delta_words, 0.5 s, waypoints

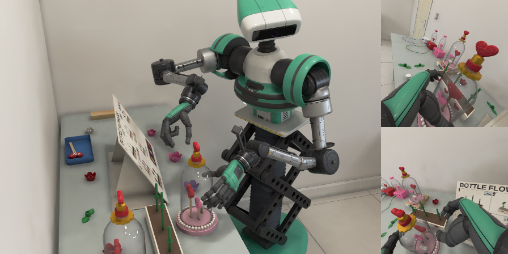R -38 653 1226, 20 73 -65, -96 1 -29, 36, tips 15 21 124, 24 73 125, 6 72 125, -10 41 66, -21 39 60. L 36 759 1122, -87 50 1, 2 3 100, 96, tips 14 24 116, 21 -120 116, 4 -119 117, -12 -119 114, -29 -121 88. Base. Camera 896, 0 44 90, 100 0 0

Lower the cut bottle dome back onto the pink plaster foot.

R right 0 close 1t500500500i500500500m500500500l500500500 L right 39 up 23 near 1 tipright 1t500501499i500500500m500499500r500499499l501505505 B500500500
